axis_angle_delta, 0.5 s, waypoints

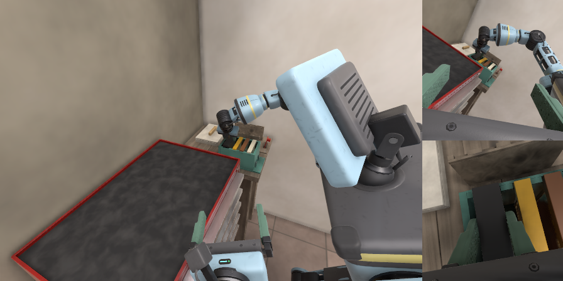R 564 -515 934, -4 -54 -84, -100 9 0, 36. L 402 171 1183, 22 -97 -7, -93 -23 28, 110. Base. Camera 352 419 1523, 28 -80 -53, -95 -33 -2

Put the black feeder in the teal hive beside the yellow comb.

right position: 0.0 0.0 -0.6; gripper: 0.0
left position: 0.0 0.0 0.0
